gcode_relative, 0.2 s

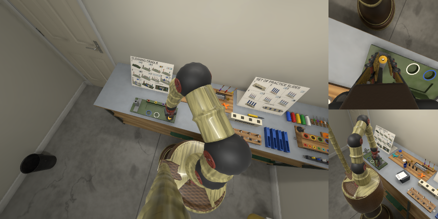R 355 266 53, 0 0 -100, -44 90 0, 25. Base. Camera 32 214 1014, 37 12 -92, 31 -95 0

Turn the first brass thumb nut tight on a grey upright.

G91 G1 X0.4 Y-0.2 Z0.5 A0.0 B0.1 C-17.2 S17.1
